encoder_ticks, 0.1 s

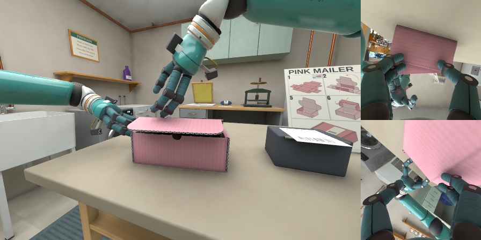R joints 97 55 -58 112 -103 61 63, 522 22 157, 36 57 -74, -84 -14 -52, 74, tips 0 -45 145, 12 49 146, -12 44 146. L joints 85 48 -60 54 -36 83 9, 567 84 71, -28 -87 -41, 96 -22 -19, 66, tips 0 43 145, 12 -42 147, -12 -40 147. Torso joints 429. Base. Head -4 10. Camera 193 -7 160, 98 -7 -18, -7 -100 0
3150,2673,1392,3325,878,2743,2766,74,0,-45,145,12,49,146,-12,44,146,3015,2591,1370,2665,1642,2994,2154,66,0,43,145,12,-42,147,-12,-40,147,429,0,0,2048,2000,2165

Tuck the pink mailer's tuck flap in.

3154,2679,1397,3330,894,2748,2742,69,0,-45,145,12,37,146,-12,45,146,3010,2590,1365,2667,1626,2988,2137,67,0,43,145,12,-42,147,-12,-40,147,428,0,0,2048,2001,2165
